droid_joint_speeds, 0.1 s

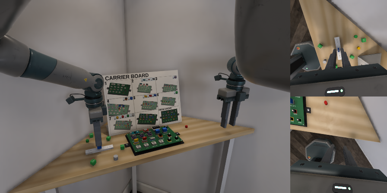R joints 35 53 -61 120 55 -90 59, 444 -286 98, 0 0 -100, 1 -100 0, 40. L joints 67 40 -101 89 -109 65 -36, 592 268 47, 0 0 -100, 100 -1 0, 18. Torso joints 866. Base. Camera -30 287 449, 89 -33 -32, -35 -94 0

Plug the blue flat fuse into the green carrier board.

[0.00, 0.00, 0.00, 0.00, 0.00, 0.00, 0.00, 0.69, -0.07, -0.04, -0.01, -0.10, -0.03, -0.07, -0.03, 0.86, 0.000, 0.000, 0.000, 0.00]
